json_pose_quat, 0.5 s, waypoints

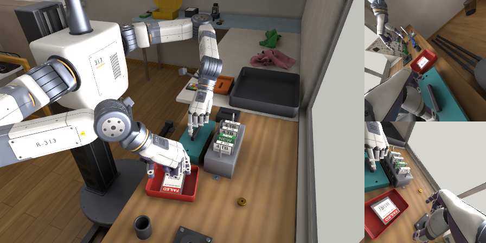R 501 -286 182, 1 0 -100, 88 47 1, 54, tips 15 -1 125, 15 94 126, 6 44 74, -10 40 66, -21 39 59. L 465 21 97, 0 0 -100, 1 100 0, 66, tips 15 9 124, 15 -102 125, 6 -44 74, -10 -40 66, -21 -39 60. Base. Camera 692 -637 659, -31 72 -62, 93 37 -3
{"right": {"position": [0.501, -0.286, 0.182], "rotation": [0.002, 0.515, 0.857, 0.002], "gripper": 0.054, "thumb": [0.015, -0.001, 0.125], "index": [0.015, 0.094, 0.126], "middle": [0.006, 0.044, 0.074], "ring": [-0.010, 0.040, 0.066], "little": [-0.021, 0.039, 0.059]}, "left": {"position": [0.465, 0.021, 0.097], "rotation": [0.001, -0.006, -1.000, 0.001], "gripper": 0.066, "thumb": [0.015, 0.009, 0.124], "index": [0.015, -0.102, 0.125], "middle": [0.006, -0.044, 0.074], "ring": [-0.010, -0.040, 0.066], "little": [-0.021, -0.039, 0.060]}, "base": [0.000, 0.000, 0.000]}

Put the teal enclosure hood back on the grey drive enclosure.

{"right": {"ring": [-0.010, 0.040, 0.065], "little": [-0.021, 0.040, 0.060]}, "left": {"position": [0.466, 0.021, 0.062], "rotation": [0.001, -0.005, -1.000, 0.001], "gripper": 0.067, "middle": [0.006, -0.044, 0.075], "little": [-0.021, -0.039, 0.059]}}
